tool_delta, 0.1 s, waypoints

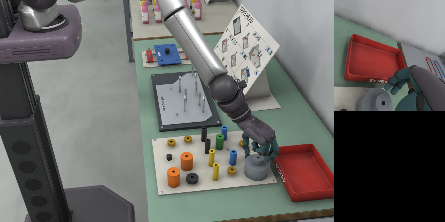R 243 766 865, 0 100 0, 91 0 -42, 46, tips 15 16 125, 24 77 126, 6 77 125, -10 40 66, -22 39 60. Base. Camera 845, -2 57 82, 100 3 0

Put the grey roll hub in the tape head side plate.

R501501513500500499488t500507500i500493500m500493500r500500500l500500500 B500500500
